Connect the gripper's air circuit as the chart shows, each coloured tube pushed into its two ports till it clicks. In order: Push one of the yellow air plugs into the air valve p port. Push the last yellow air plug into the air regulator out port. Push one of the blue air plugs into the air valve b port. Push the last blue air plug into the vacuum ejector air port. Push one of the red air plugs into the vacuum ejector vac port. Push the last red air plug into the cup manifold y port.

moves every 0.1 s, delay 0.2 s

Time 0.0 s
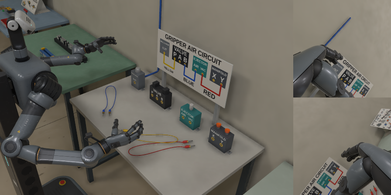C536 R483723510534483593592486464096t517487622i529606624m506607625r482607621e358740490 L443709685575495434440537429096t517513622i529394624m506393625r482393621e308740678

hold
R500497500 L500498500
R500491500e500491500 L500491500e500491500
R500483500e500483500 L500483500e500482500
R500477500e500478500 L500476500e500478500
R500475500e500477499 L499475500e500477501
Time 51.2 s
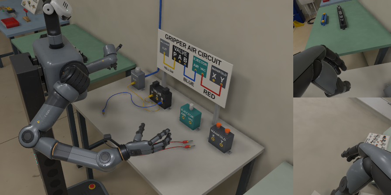C536 R517701482549483586585486449096t517487622i529606623m506607625r482607621e393719483 L438756701533591525581487443026t517474623i525432625m506431624r487460567e363743642

B500500576
B500500573
B500500569
L501500500 B500500564
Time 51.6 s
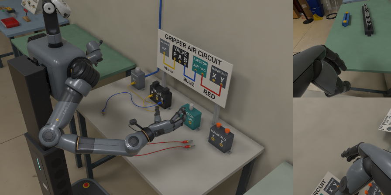C536 R533701518525483595595486472096t517487622i529606623m506607625r482607621e410719486 L401756709525591533593487466026t517474623i525432625m506431624r487460567e346743634

B500500558
B500500553
R500500499 B500500547
B500500540
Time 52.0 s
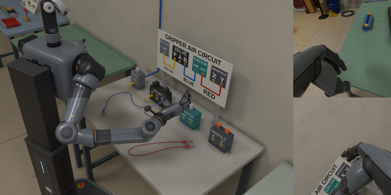C536 R538701542509483598598486488096t517487622i529606623m506607625r482607621e424719491 L377756709520591536597487481026t517474623i525432625m506431624r487460567e334743625

B500500533
R500500499 L501500500 B500500526
B500500519
L501500500500501501500 B500500511
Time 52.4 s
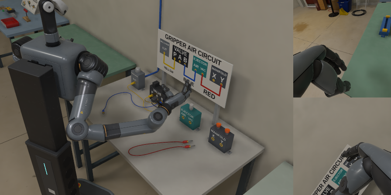C536 R539701559498483598599486500096t517487622i529606623m506607625r482607621e431718495 L360756707515591538599486493026t517474623i525432625m506431624r487460567e327743619

R500500499 L501500500 B500500504
L501500500500500500500
hold
hold
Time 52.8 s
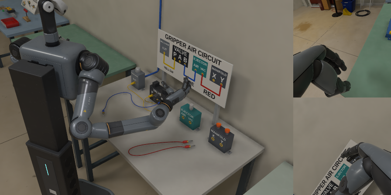C536 R539701563495483598599486503096t517487622i529606623m506607625r482607621e432718496 L356756706514591539599487495026t517474623i525432625m506431624r487460567e326743618

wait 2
Rr501492501
Rr503463497
Rr505438472
Rr504448451
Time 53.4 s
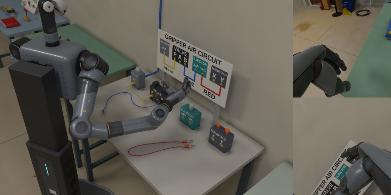C536 R540701563495483598599486502096t517487622i529606623m506607625r484580621e432718496 L356756706514591539599487495026t517474623i525432625m506431624r487460567e326743618

Rr501475456
Rr500495477
hold
Rr500500495
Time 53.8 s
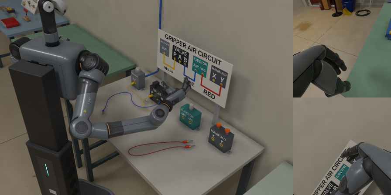C536 R539701563495483598599486502096t517487622i529606623m506607625r487540572e432718496 L357756706514591539599487495026t517474623i525432625m506431624r487460567e326743618

R499502505499499501500t500505502i499495501m500494500 L499500500
R497505512498497502500t500511502i499489501m500489500
R493511522497495504500t500511502i499489501m500488500r500500499
R489517535495492507500t500511500i499488500m500488500
